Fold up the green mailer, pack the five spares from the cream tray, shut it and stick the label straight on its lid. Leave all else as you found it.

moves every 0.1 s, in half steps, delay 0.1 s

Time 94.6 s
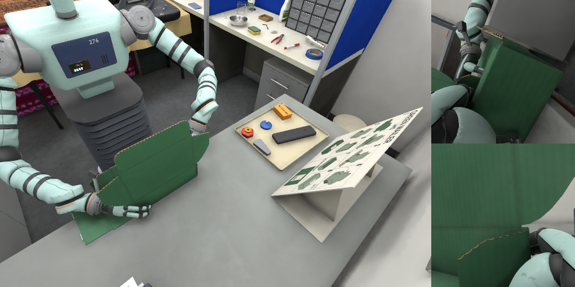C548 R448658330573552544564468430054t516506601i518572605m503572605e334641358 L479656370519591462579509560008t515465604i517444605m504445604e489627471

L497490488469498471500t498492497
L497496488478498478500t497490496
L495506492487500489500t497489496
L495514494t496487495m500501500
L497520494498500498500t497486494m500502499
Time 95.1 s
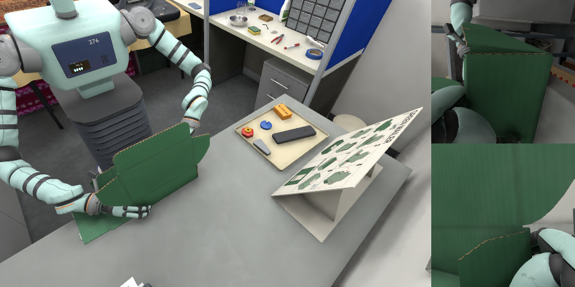C548 R447658330574552544564468430054t516506601i517573605m503572605e334641358 L479654368535576445580506559008t515467605i517447605m504446604e486632475

L497522494t497485494
Lt498484493m500501500
Ri501499501 L499520494t499483492
Lt500482492
Lt500481492
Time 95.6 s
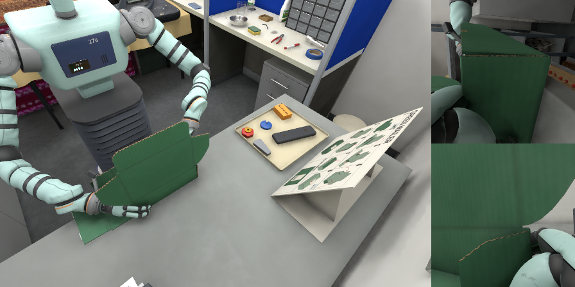C548 R447658330574552544564468430054t515507601i518573606m503572605e335641358 L479655368535577446579506560007t512467604i517447605m504448603e486632475

Lt501480492
Ri501498500 Lt501479491
Lt502478490
Ri501498499 Lt502477490
Lt502477489m500501499
Lt502476488
Lt503475488
L497518492t503475487
Lt503474487
Lt504474486
Ri500500501 L497516492i500499500m500501500
L497512492t503486490i500493500m500493501
L497508492t501499495i500487500m500486501
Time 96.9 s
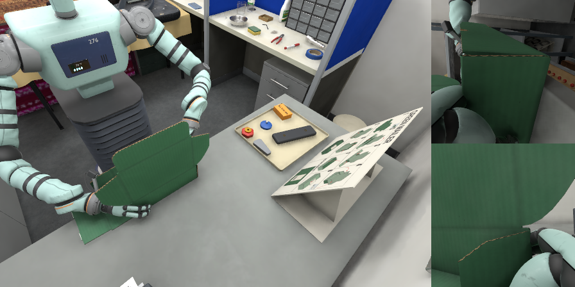C548 R447658330574552544564468430053t515507601i518573605m503572605e335641358 L479655369536577447579505561006t513465603i517446605m504447603e486632475

L495504492t501511498i500482500m500480501
L497500494t500521502i500481501m500480501
L500496496t500531504i500481501m500481501
L498488498504500502500t499534501i500486499m500483500
L496474500515500513500i500490498
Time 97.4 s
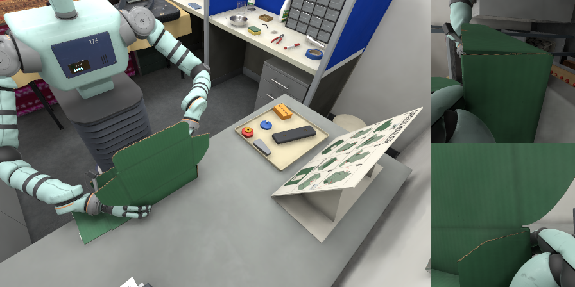C548 R447658330573552544564469430054t515506601i518573606m503572605e334641358 L479654368535576446580506560061t513492605i518418606m503419606e487632474

L494462503526500521500t500513498
L492452503535500527500
L490446501537500530500
Ri500499499 L488444497540500534500
L476448484541498532500
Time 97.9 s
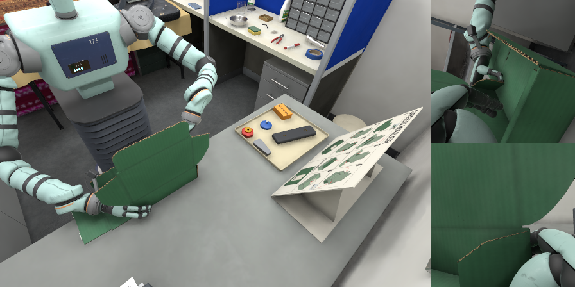C548 R447658330574552544564468430054t515506601i518573606m503572605e334641358 L476643369515594470579507562081t513510603i518411604m503411605e494615463

L456464464538494522500
L445492453532492515500
L449528457521490508500
L465558467512492503500
Ri500500501 L484576485
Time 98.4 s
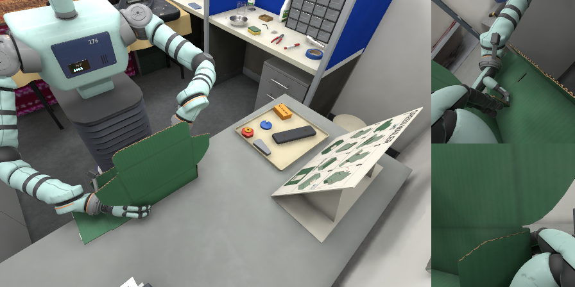C548 R447658330573552544564468430053t515506601i518572605m503572605e334641358 L463642361500600499573501568081t513510603i518411604m503411605e488610445

L498574496
L502558500
L500544500
L500534500
L500524500
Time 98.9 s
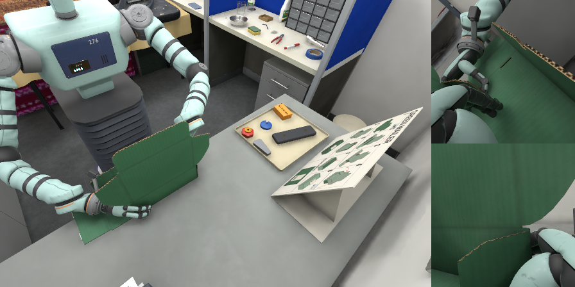C548 R447658330573552544564468430054t515506601i518573606m503572605e334641358 L462658360500600500573500568081t513510603i518411604m503411605e484617446

L500516500
hold
Lm500500502
hold
R498512500498502500500
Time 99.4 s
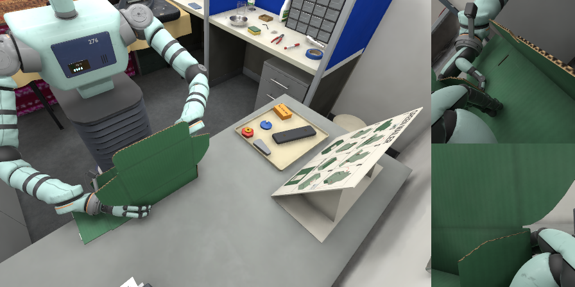C548 R447658330573552544564468430054t515506601i517573606m503572605e335641358 L462659360499600498573502569081t513511603i518411604m504411604e484618446

R498502496508504499500 Lm499499502
R497494492518506498500
R497486488524508498500t478495495i501500499
R503484486526506499500t484496496
R517486484528502503500t488496497i500501500 Lt499500500
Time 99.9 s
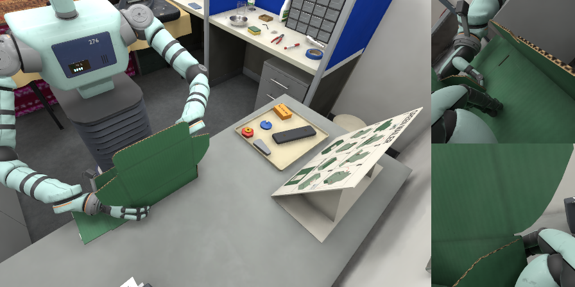C548 R448654328576542549560483422058t496501598i518572605m503572605e334639355 L462659359498600498573503568081t513511603i518411604m504411605e484618446

R524486483528498503500t495498498 Lm498499501
R527488485524498504500t502498501 Lt499499500
R509490491517498504500t507498502 Lm498498501
R474492499508500501500t509500503
R441492496500500502500t512501503 Lm497498501
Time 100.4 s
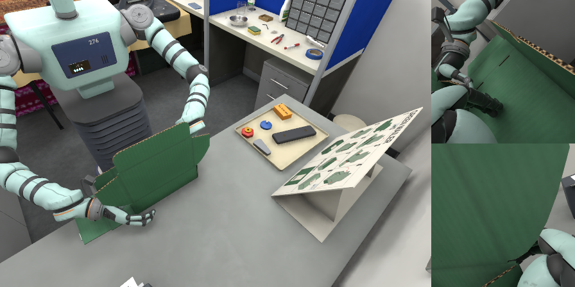C548 R450651326574534557561500421063t495497598i518573605m503572605e337636352 L462659359498600498573503568081t513511603i518411604m504411605e484618447

R422486482496500504500t509499503
R415474478493500509500t512506504 Lm497498501
R415458494487500515500t510508504
R420454522488498517500e407424475 Lt499498501
R429468555491498513500e413436491 Lm497497500
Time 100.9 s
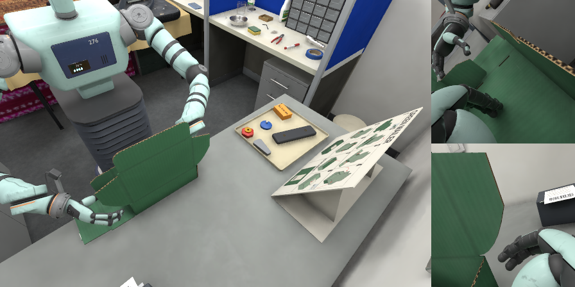C548 R427644325570547553561500420056t511504604i518573605m503572605e314623348 L462659359498600498573503568081t513511603i518411604m504411606e484618447

R435480577495498509500e421458512
R438482585495498507500e426472524 Lt499498500m497496500
R438482585495498507500e431480531
R438484585497498506500
R444494580499498506500
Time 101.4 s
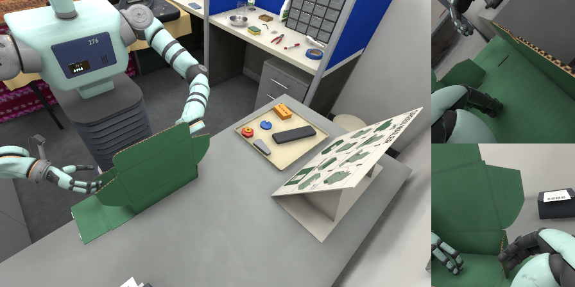C548 R409639347567555550560499420055t512505604i518573605m503572605e293616355 L462659360498600498573503568081t512511603i518411604m503411605e484618447

R455512571499498506500 Lt500498500
R471532549498498504500 Lt500497500
R494554517
R513554485 Lt500496501
R524530455 Lt501496501
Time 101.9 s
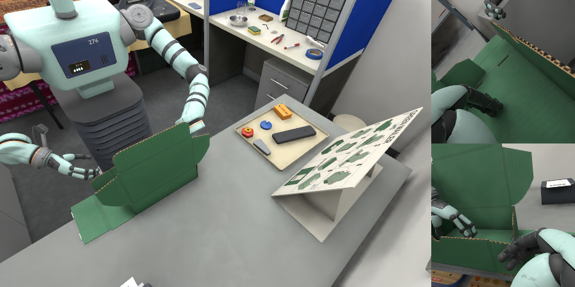C548 R404649356565557550561500421055t512505604i518573605m503572605e288621362 L462659360498600498573503568081t512509603i518411604m503410605e484618446

R535510444 Lt501495501
R547500451 Lt501496501m498497501
R559496472m500501501
R566496499 Lt500498500
R563496526 Lm501499501
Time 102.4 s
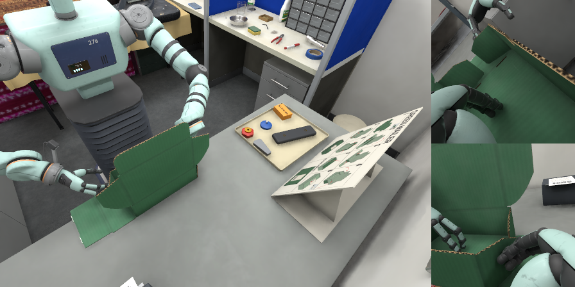C548 R418650347565557551561501421054t512506604i517571605m503573606e302625354 L462659359499600498573502568081t513508603i518411604m501409605e484618446

R551498549i500503500
R534498557 Lm501500501
R515498553
R504498540i501500500 Lm502501501
R500498520i501499500
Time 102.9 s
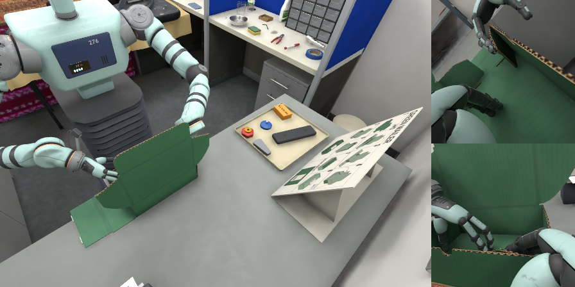C548 R426650360565557550561500421056t512506604i518574605m503573606e310637360 L463659359499600498573502569081t513507603i518411604m502408605e484618446

Rm500500499 Lm502502501
Ri500498500m500499499
Lm502503502
Ri500497500m500498500
hold
Lm503504502
hold
Ri500497500 Lm503505502
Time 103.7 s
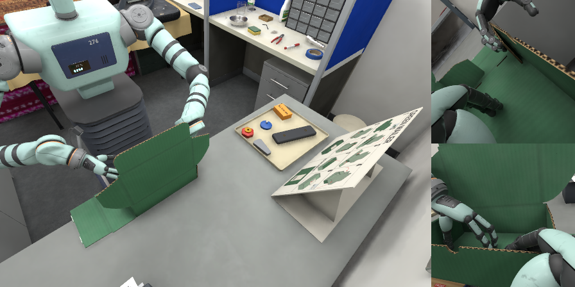C548 R426650360565557550561500421055t512506604i518573605m504573605e310637360 L463659359499600498572502569081t514508603i518411604m503408605e484618446

Rm501498500
hold
Lm503506501
hold
Ri499497500m500498500
Lm503506502
Lm503507502
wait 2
Lt499498500m503508502
Ri500497501
hold
R499498486t500495501i501503501m499504500 Lt498497501m503509503
R496498460500496500500t500495500i500504500m499505500
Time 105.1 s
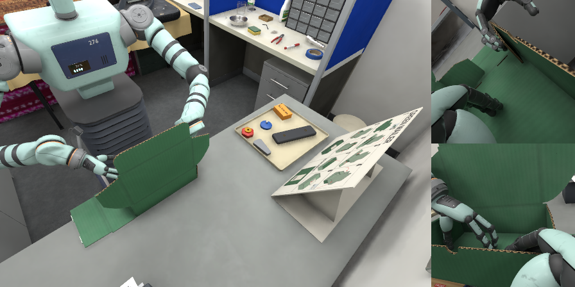C548 R426650360565557550561500421054t512505604i517572606m504572605e310637360 L462659359499600498572502569081t514508602i518411604m503409605e484618446

R482488445i500505500m500505500
R460472442498498500500i500503499
R451468453488490499500i500501499 Lm503509502
R453476473474476497500
R458490484465468495500
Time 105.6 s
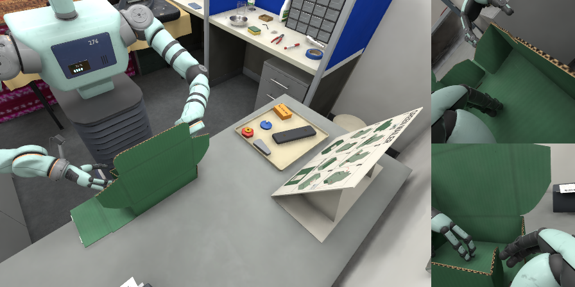C548 R417646347561561551567495426064t512501604i518577605m504577605e300616350 L462659359499600498572503569081t513509603i518411604m503410605e484618446

R464500485459466496500e480436484 Lm503509502
R466504483457464494500e484482504
R467506487457462494500e484520520 Lm503510502
R467506489457462494500
R467506489457464496500
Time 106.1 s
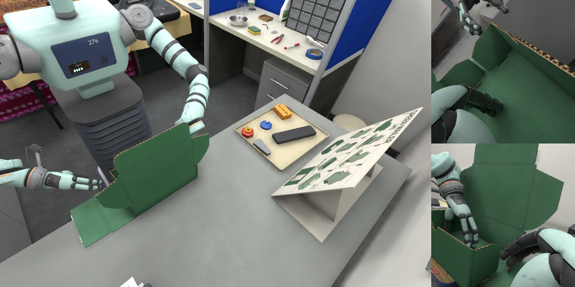C548 R406647342549577542586468460064t512501604i518577605m504578605e295612352 L462659359499600498572503569081t513509603i518411604m503410605e484618446

R467508489457464496500
R467508489457462496500
R465508489457464494500
R465512489457466492500
R469526493464476482500
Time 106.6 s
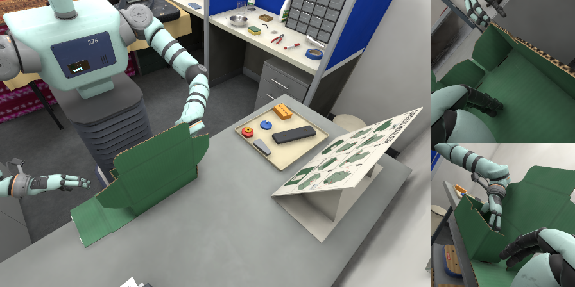C548 R396650338542588523589456507064t512501604i518577605m504578605e292619357 L462659359499600498572503569081t513509603i518411604m503410605e484618446

R474546499475492466500
R479558506487508455500
R485564512499518452500 Lm503510502
R491566513505522451500
R495564513507524449500
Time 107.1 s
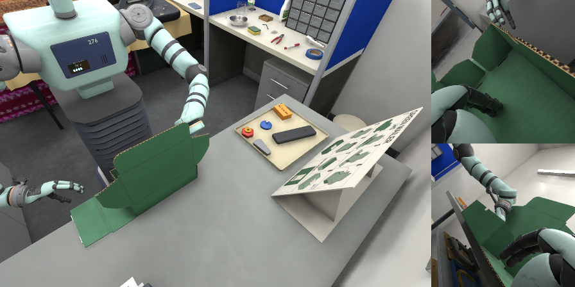C548 R390664338572569508568428514064t512501604i518577605m504578605e295645383 L462659359499600498572503569081t513509603i518411604m503410605e484618446

R497564510507524449500e586580598
R499564508507524451500e609568584 Lm504511502
R517548490504518463500e610544535
R540524462502508482500e597520482
R545492451501500494500e566506459
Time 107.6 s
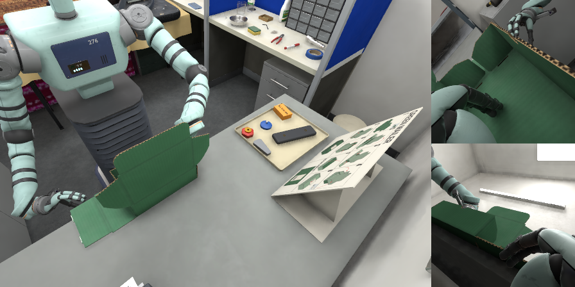C548 R392679337594533494533405499064t512501604i518577605m504578605e322660397 L462659359499600498572502569081t513508603i518411604m504410605e484618446

R536460458500494500500e532498463
R524432476500488504500e513494473 Lm503511502
R515410492501480506500e494492477
R520402502499472510500e480484458
R533406507498464516500
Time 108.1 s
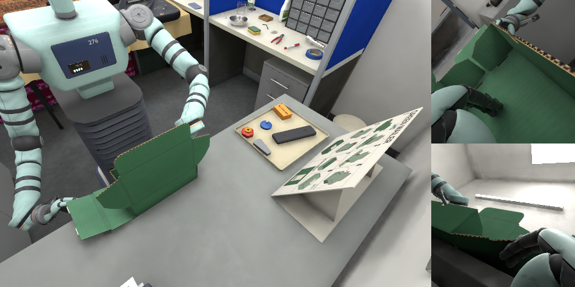C548 R400663330594534506534406503064t512501604i518577605m504577605e324658388 L462659359499600498572503569081t513508603i518411604m504410605e484618446

R549410505496460521500
R560416502492458525500i500502500 Lm502511502
R570428501489460527500
R580440500487464527500i500503500
R579456506486472525500 Lm502510502
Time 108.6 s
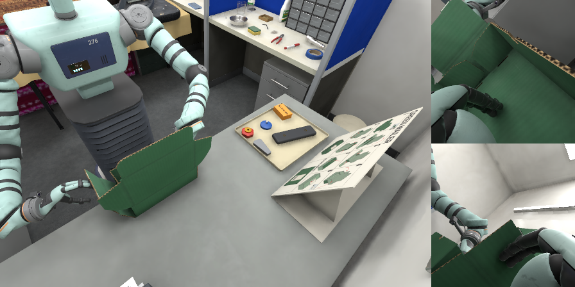C548 R415642331575556536550417525064t512501604i518576605m504577605e330644361 L462659359499600498572502569081t513508603i518411604m504411605e484618446

R570476515486482525500
R557492522486490523500i500502500
R545504524484496524500
R534512523483500526500
R526516521483500526500 Lt500497500
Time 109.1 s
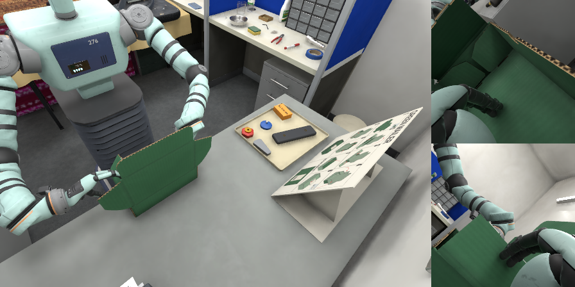C548 R431639336554576536563435542065t512501604i518578605m504577605e340635352 L462659359499600498572502569081t513508603i518411604m504411605e484618446

R518516516483500526500
R513516511483500526500i500499500
R509518507483500526500
R507520505483500526500 Lm502510502
R505520506484500524500
